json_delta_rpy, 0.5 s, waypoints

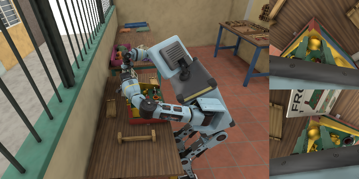R 527 -437 268, 0 -1 -100, -81 -59 0, 29. L 527 -51 268, 0 0 -100, 53 -85 0, 29. Base. Camera 440 932 1065, 2 -81 -58, -100 3 -8

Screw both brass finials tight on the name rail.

{"right": {"position": {"x": -1.8, "y": 1.1, "z": 0.9}, "rotation": {"roll": 0.4, "pitch": 0.0, "yaw": -63.1}, "grip": 0.00}, "left": {"position": {"x": -0.8, "y": 1.1, "z": 0.9}, "rotation": {"roll": 0.0, "pitch": 0.0, "yaw": -63.5}, "grip": 0.00}, "base": {"forward": -0.2, "left": 0.0, "turn_left": 0.0}}
